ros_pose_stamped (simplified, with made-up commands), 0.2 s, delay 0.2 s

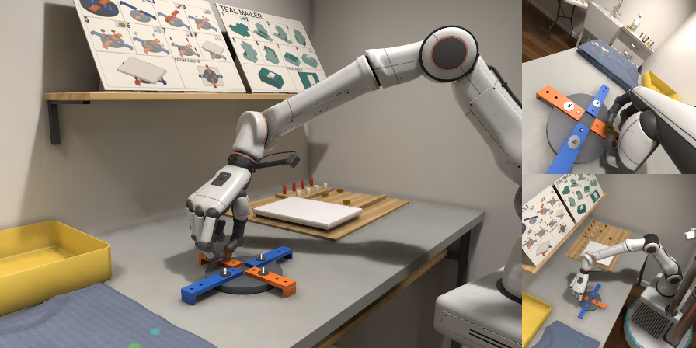R 478 491 27, 0 -1 -100, -24 97 -1, 6, tips 17 47 155, 31 85 157, 9 64 98, -14 59 89, -31 58 80. Base. Camera -263 913 358, 81 -56 -18, -57 -82 0
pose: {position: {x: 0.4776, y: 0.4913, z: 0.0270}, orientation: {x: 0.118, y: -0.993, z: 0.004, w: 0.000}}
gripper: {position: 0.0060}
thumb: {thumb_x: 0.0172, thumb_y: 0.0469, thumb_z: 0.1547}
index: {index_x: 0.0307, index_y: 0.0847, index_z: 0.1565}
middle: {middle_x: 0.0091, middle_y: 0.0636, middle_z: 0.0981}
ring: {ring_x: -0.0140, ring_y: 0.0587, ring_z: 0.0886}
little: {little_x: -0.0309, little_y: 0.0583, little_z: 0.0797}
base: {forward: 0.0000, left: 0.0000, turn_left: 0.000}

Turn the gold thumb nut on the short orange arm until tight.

pose: {position: {x: 0.4775, y: 0.4909, z: 0.0270}, orientation: {x: 0.118, y: -0.993, z: 0.004, w: 0.000}}
gripper: {position: 0.0087}
thumb: {thumb_x: 0.0240, thumb_y: 0.0436, thumb_z: 0.1545}
index: {index_x: 0.0250, index_y: 0.0871, index_z: 0.1563}
middle: {middle_x: 0.0091, middle_y: 0.0636, middle_z: 0.0974}
ring: {ring_x: -0.0141, ring_y: 0.0587, ring_z: 0.0883}
little: {little_x: -0.0304, little_y: 0.0584, little_z: 0.0793}
